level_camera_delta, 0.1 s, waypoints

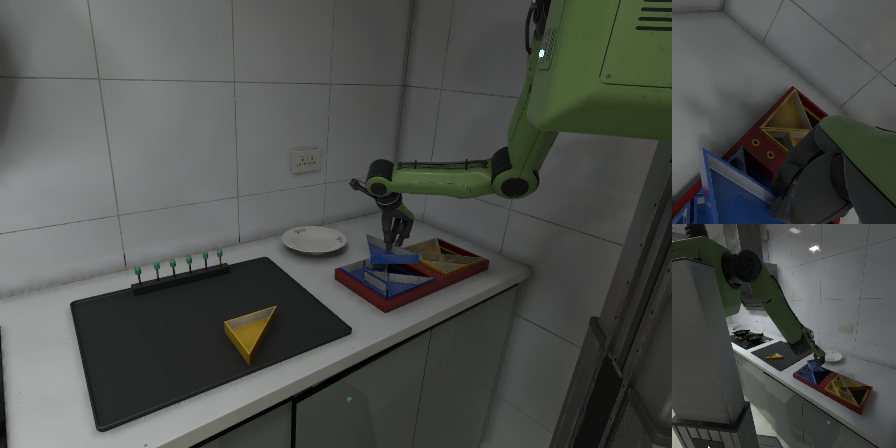R 174 446 1018, -5 100 -4, 71 7 70, 0, tips 15 40 124, 23 53 125, 6 53 125, -11 43 56. Base. Camera 550, 2 36 93, 100 -6 0

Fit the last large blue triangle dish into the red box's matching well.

R499500500499500500500t501517493i498492497m500493496r500500500 B500500457
